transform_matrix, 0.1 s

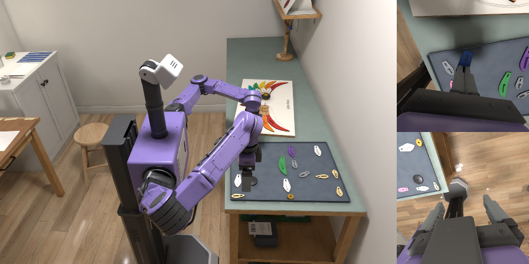R 376 -196 1152, 0 0 -100, 0 -100 0, 94. L 427 318 938, 0 -1 -100, 94 -33 1, 4. Base. Camera 331 -945 1893, -11 80 -59, 99 9 -6
right matrix: 1.000 0.002 0.000 0.376 0.002 -1.000 0.002 -0.196 0.000 -0.002 -1.000 1.152; gripper: 0.094
left matrix: 0.331 0.944 0.004 0.427 0.944 -0.331 -0.005 0.318 -0.004 0.005 -1.000 0.938; gripper: 0.004
base: 0.000 0.000 0.000

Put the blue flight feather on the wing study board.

right matrix: 1.000 0.002 0.001 0.376 0.002 -1.000 0.002 -0.196 0.001 -0.002 -1.000 1.152
left matrix: 0.490 0.872 -0.001 0.422 0.872 -0.490 0.002 0.400 0.001 -0.002 -1.000 0.937; gripper: 0.000
